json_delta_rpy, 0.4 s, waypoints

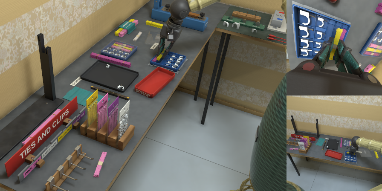R 662 -424 46, 22 -3 -98, 97 -9 22, 14. Base. Camera 343 949 841, 22 -77 -60, -94 -33 8

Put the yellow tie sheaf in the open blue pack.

{"arm": {"position": {"x": -0.3, "y": 1.3, "z": -5.5}, "grip": 0.09}, "base": {"forward": 0.1, "left": 0.0, "turn_left": 0.0}}
